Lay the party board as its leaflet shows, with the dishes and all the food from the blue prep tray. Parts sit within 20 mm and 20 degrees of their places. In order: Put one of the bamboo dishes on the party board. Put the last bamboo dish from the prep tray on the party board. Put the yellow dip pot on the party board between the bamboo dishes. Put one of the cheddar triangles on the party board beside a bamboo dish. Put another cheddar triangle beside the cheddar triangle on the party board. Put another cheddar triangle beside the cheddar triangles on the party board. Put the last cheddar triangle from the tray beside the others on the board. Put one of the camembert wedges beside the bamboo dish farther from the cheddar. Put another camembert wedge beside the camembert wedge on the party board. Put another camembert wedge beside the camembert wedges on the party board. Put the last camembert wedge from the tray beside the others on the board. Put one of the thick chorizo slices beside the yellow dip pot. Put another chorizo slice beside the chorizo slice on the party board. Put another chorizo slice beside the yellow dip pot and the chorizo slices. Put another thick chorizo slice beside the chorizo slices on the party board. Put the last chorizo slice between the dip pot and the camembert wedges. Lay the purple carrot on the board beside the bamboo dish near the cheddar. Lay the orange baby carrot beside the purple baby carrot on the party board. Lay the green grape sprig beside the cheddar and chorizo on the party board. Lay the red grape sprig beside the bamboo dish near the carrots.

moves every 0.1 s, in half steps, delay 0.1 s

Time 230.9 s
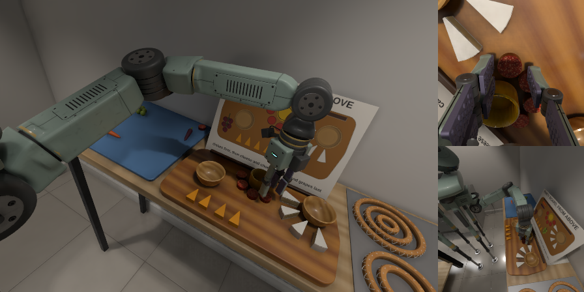C536 R547587337500600500414500450037e461538368

R424490540503488499504e421492538
R414498548503486499500
R409500553503484499500
R412500556503484499500
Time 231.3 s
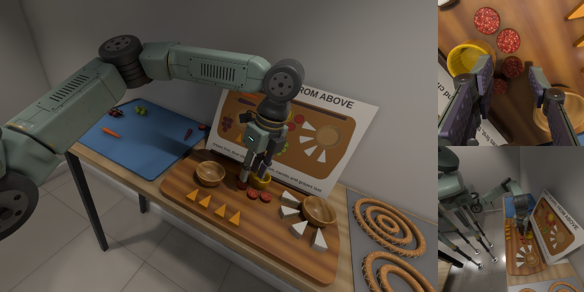C536 R530585346502600503419503442041e442536376

R411500562503486499497
R416500567503486499500e403508519
R421500569503484499500
R427502576503484499500
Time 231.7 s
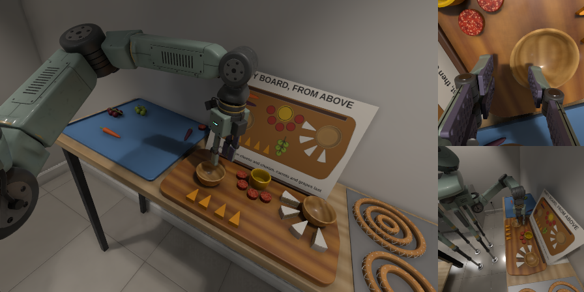C536 R513585358503600505425506434038e425536379

R432500585503486499500
R441500589501486498500
R452502594503484499500
R465502598503484499500e464518501
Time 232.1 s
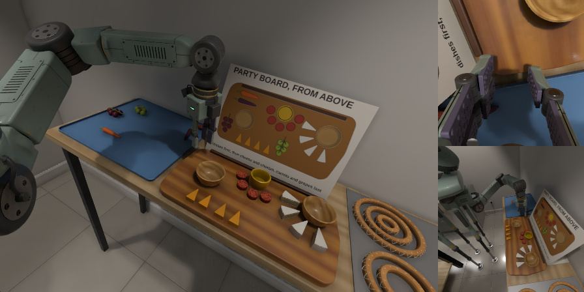C536 R498585376505600507433508426038e406538379

R477500602503486499500
R490500606504486497500
R504500605504484497500
R518502603504484497500
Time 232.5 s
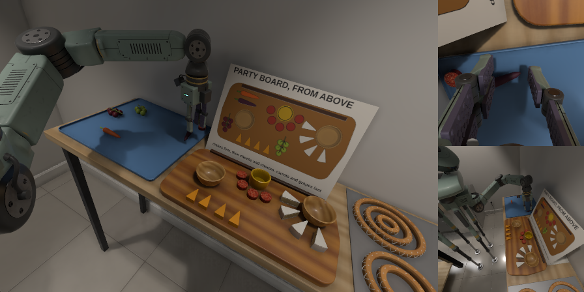C536 R492585401505599509443510418038e403542380

R530506600505486498500
R532522583505488498500
R527536561504490497500
R519538535504494497500
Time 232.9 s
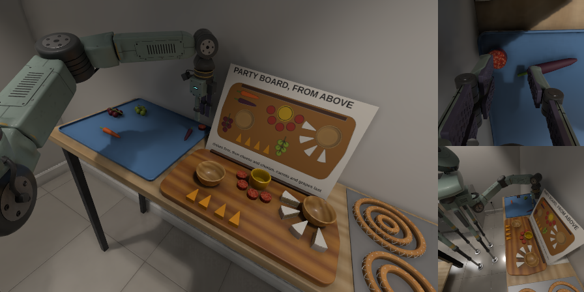C536 R498588421505599511452512413038e412545382

R511530514
R505516503
hold
hold
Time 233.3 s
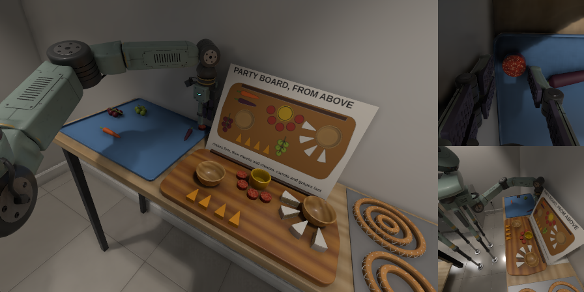C536 R499593424506599512454513412038e413547383

hold
hold
R500502500503500499500
R500510500
R500520500501500498500
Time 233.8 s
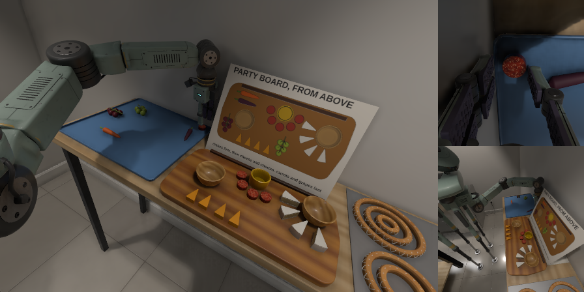C536 R499594424507599514454515412038e412547383

R500530500
R500534500
R500526500
R500514500
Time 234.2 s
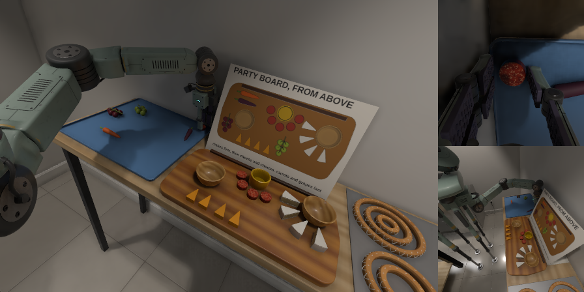C536 R499600424507599514454515413038e411550384

R500506500
hold
hold
R500500500502500501487
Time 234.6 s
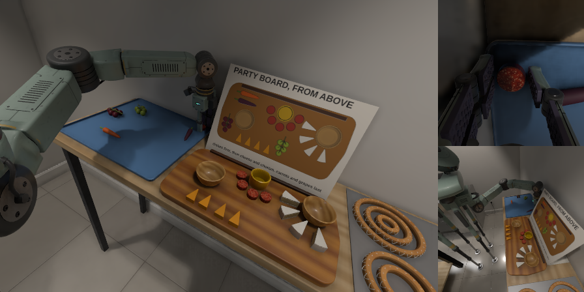C536 R499602424507599514454515413038e411550384

hold
R500500500500500500500
hold
hold
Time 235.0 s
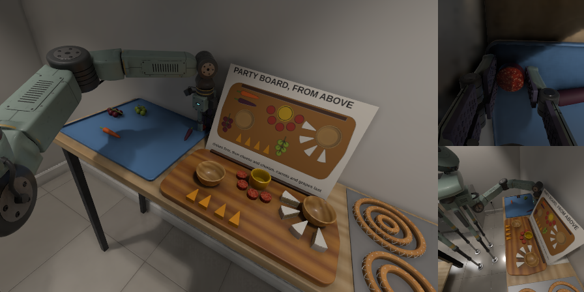C536 R500602424507599514454516413031e411550384

R500500500500500500493
R500500500500500500504
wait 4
R500486500
R500472500
R498454499e506484496
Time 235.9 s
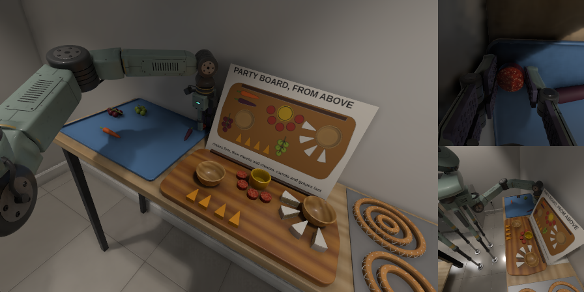C536 R499600424507599514454516413030e411550384

R497442496e503482495
R491440481
R483444461
R475460435
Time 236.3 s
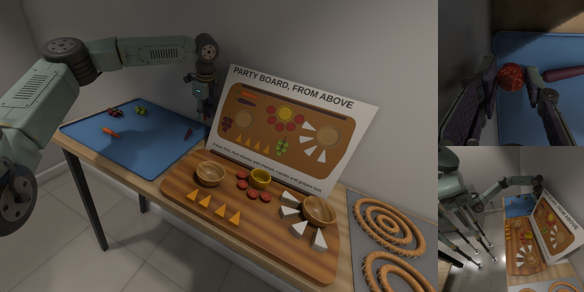C536 R498588421507599514454516413030e411545382

R473478412
R478492399
R489498396497502501500
R504502396
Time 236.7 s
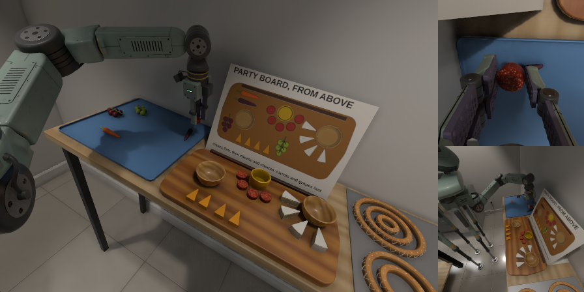C536 R493583402508599515454517413030e402540379

R521502397
R538502399e537488502
R551500405498502499500
R564500415
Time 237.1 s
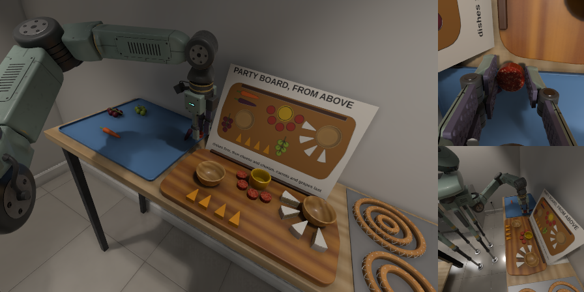C536 R499583380507599514453516413030e404536378

R573500419
R579500431e594504502
R582500437500502500500e601516501
R590502440e596480479
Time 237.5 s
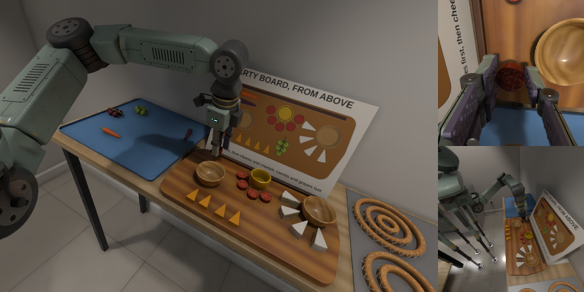C536 R515583363507599514453516413030e421534378

R594500445e587446455
R594498449e587452450
R596500454e589478456
R598500460499502497500
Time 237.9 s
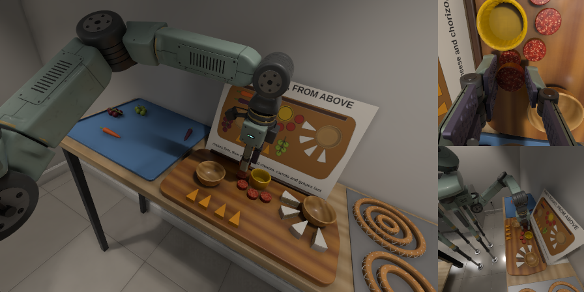C536 R536583352506599514452515414030e443527370

R595500463e591522465
R581508469e580536475
R563518479e562534480
R537532491e532518488
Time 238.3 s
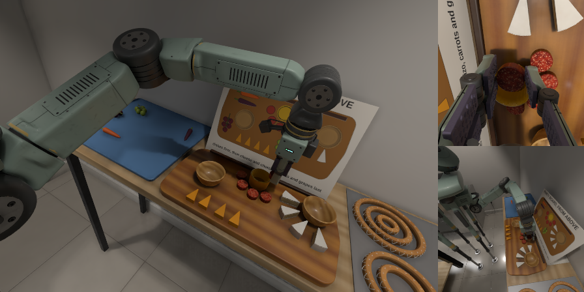C536 R555584344507599513451515414030e463531363

R514544498e508500493
R501550503e495488496
R499544502e495486496
R499530502e497490496
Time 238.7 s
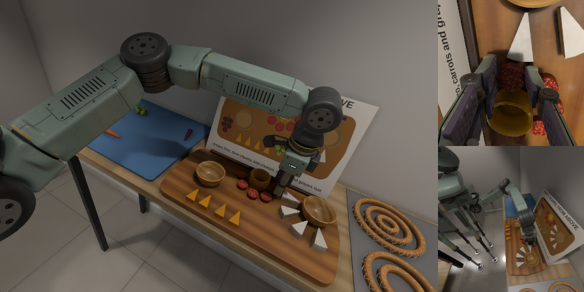C536 R558595343508599514451516414030e467531360

R500518500e499494497
hold
hold
hold
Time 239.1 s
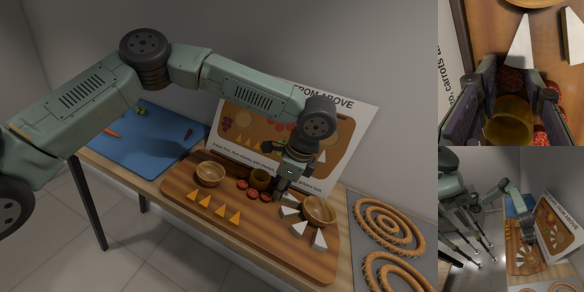C536 R558597343508599514451516414030e467530360

R500500500500500500515
R500500500500500500506
hold
hold
R500496500
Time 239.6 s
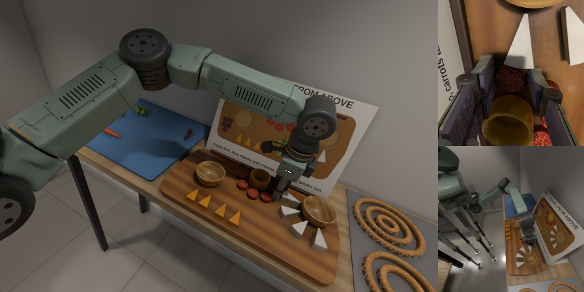C536 R558597343508599514451516414037e467530360

R500490500e499504502
R500476500e500508504
R500458500e500508504
R492452503500504500500e496508509
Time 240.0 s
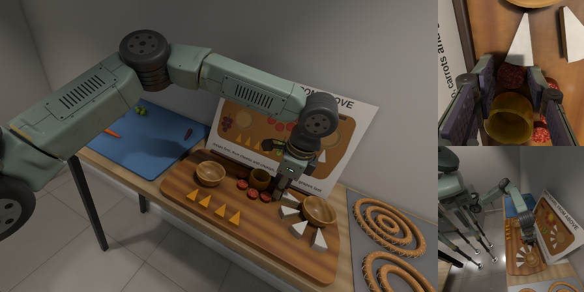C536 R558593343508599514451516414037e467531360

R476456509501510503500e484510519
R453470520500518504500e466518535
R428486531499526506500e440516547
R413498541499534506494
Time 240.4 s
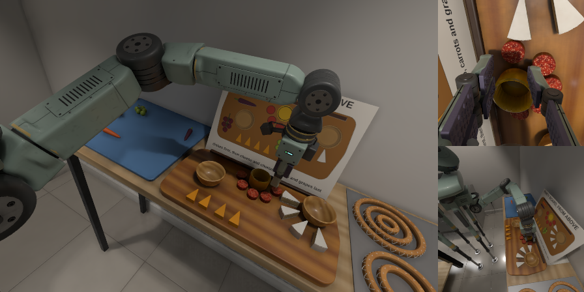C536 R553585345508599513445515418037e462533365

R406502545497538507500
R405502548497538507500
R406502551498538508500
R410502555498538508500
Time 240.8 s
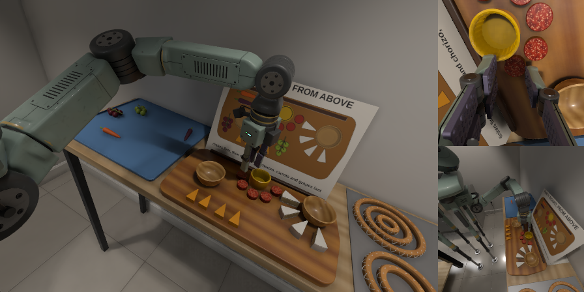C536 R533585355507599510424512436031e443535375

R413502559497538507500e415526526
R415500564497538507500e419530522
R420500567497538507500
R424502573497538507500
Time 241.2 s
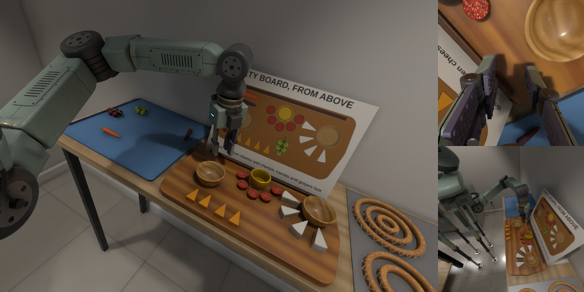C536 R511585370505600507407507464031e418542381

R431502578497536505500
R434500584497538505500
R444500587497538505500e454510499
R452502593497536505500e468494494
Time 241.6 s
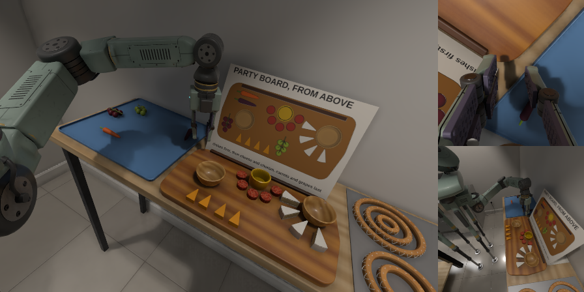C536 R497585385503600504401503488031e408546382

R461504597498538504500
R472514588499534502500
R482532576499528502500
R492538551499520502500
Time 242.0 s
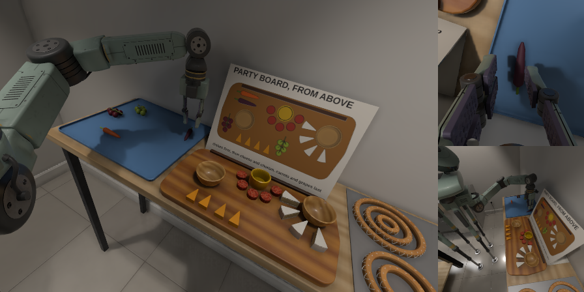C536 R488586405501600501401501516031e403547382

R498536523
R498524508502502501500
R500512500
hold
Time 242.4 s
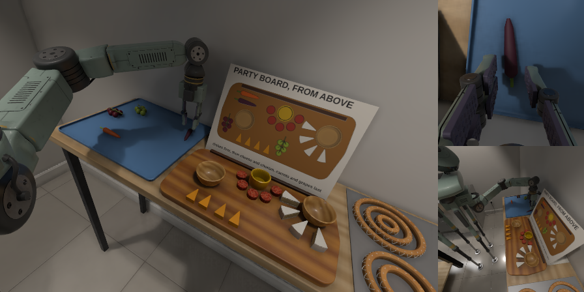C536 R487594412500600500403500525031e403552383

hold
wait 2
R500502500
R500512500
R500524500
